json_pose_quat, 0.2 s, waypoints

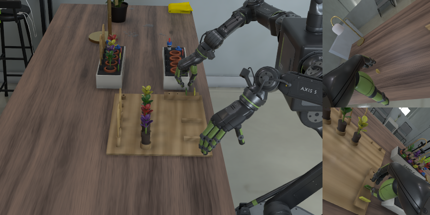R 417 -308 80, 0 -1 -100, 100 -1 0, 13, tips 14 33 124, 24 61 125, 6 61 125, -10 41 66, -21 39 59. L 368 422 258, 0 0 -100, -96 -26 0, 96, tips 15 12 123, 21 -106 124, 4 -106 125, -13 -107 122, -28 -104 102. Base. Camera 575 1563 1008, -3 -87 -49, -100 1 3
{"right": {"position": [0.417, -0.308, 0.080], "rotation": [0.002, 0.711, 0.703, -0.004], "gripper": 0.013, "thumb": [0.014, 0.033, 0.124], "index": [0.024, 0.061, 0.125], "middle": [0.006, 0.061, 0.125], "ring": [-0.010, 0.041, 0.066], "little": [-0.021, 0.039, 0.059]}, "left": {"position": [0.368, 0.422, 0.258], "rotation": [0.001, -0.795, 0.607, -0.002], "gripper": 0.096, "thumb": [0.015, 0.012, 0.123], "index": [0.021, -0.106, 0.124], "middle": [0.004, -0.106, 0.125], "ring": [-0.013, -0.107, 0.122], "little": [-0.028, -0.104, 0.102]}, "base": [0.000, 0.000, 0.000]}

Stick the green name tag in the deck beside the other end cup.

{"right": {"rotation": [0.001, 0.711, 0.703, -0.003], "middle": [0.007, 0.062, 0.126], "ring": [-0.010, 0.041, 0.065]}, "left": {"position": [0.367, 0.421, 0.259], "rotation": [0.001, -0.792, 0.610, -0.003]}}
